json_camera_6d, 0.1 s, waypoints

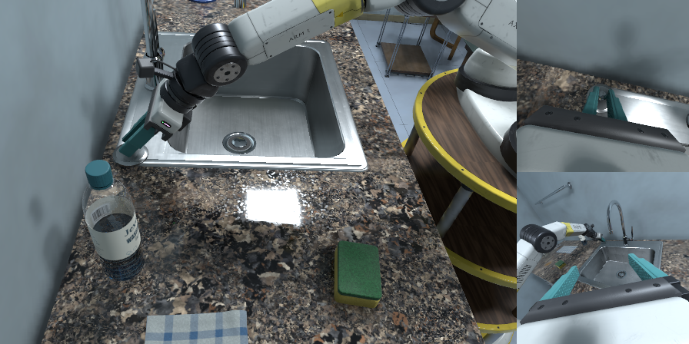R 309 -523 933, -76 61 -22, -60 -54 59, 110. L -246 -53 794, -70 51 49, -3 -71 70, 19. Camera 1486, 8 -70 -71
{"right": {"position": [0.309, -0.523, 0.933], "rotation": [-0.244, -0.582, -0.776, -0.598, -0.540, 0.593], "gripper": 0.110}, "left": {"position": [-0.246, -0.053, 0.794], "rotation": [-0.710, -0.477, -0.518, -0.031, -0.714, 0.700], "gripper": 0.019}}

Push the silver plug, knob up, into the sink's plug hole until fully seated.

{"right": {"position": [0.309, -0.523, 0.933], "rotation": [-0.243, -0.582, -0.776, -0.598, -0.540, 0.592], "gripper": 0.110}, "left": {"position": [-0.234, -0.074, 0.774], "rotation": [-0.710, -0.481, -0.513, -0.020, -0.715, 0.699], "gripper": 0.000}}
